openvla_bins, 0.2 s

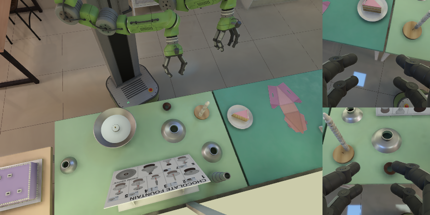R 75 -183 951, 13 89 43, -97 20 -12, 43, tips 18 -30 147, 18 29 147, -18 29 147, -18 -29 147. L 345 -327 960, 18 77 61, -92 36 -18, 53, tips 18 35 147, 18 -34 147, -18 -34 147, -18 34 146. Base. Camera 1820, 3 -40 -92

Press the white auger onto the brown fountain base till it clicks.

128 128 128 128 128 128 88 128 128 128 128 128 128 128 128 128 128 128 128 128 128 128 128 128 128 108 128 128 128 128 128 128 128 128 128 128 128 128 166 146 128
